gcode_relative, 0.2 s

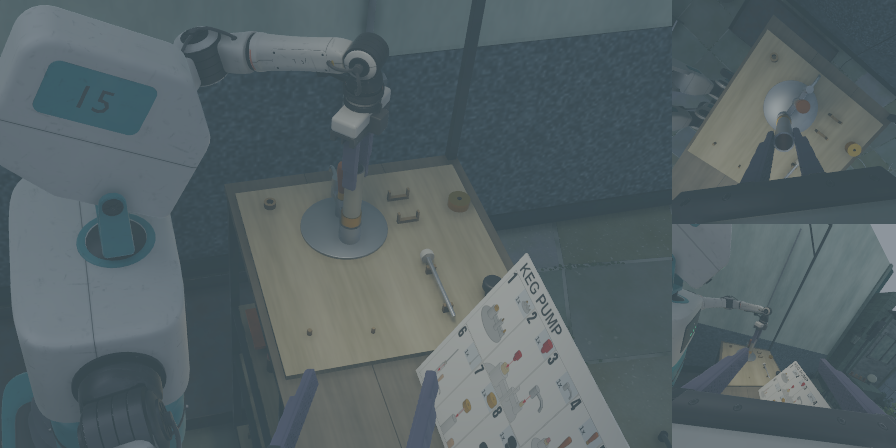R 318 -332 1323, 48 86 -13, 85 -43 31, 128. L 500 320 1028, 0 0 -100, 69 72 0, 33. Base. Camera 72 -948 2212, 21 68 -70, 97 -25 6

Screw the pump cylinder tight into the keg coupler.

T2 G91 G1 X0.0 Y0.0 Z0.0 A0.0 B0.0 C-6.2 S23.0
